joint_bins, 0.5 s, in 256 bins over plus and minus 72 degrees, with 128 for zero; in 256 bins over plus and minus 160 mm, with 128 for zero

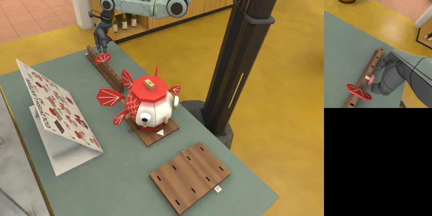R joints 14 20 72 1 -78 51, 646 -91 858, -5 51 -86, 47 -75 -47, 32, tips 20 21 148, 19 91 150, 8 52 90, -13 48 80. Torso joints 787. Base. Camera 488 1043 1584, -13 -67 -73, -99 12 6

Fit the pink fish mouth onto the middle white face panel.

126 127 124 128 133 129 70 128 128 128 128 128 128 128 128 128 128 128 128 128 128 128 128
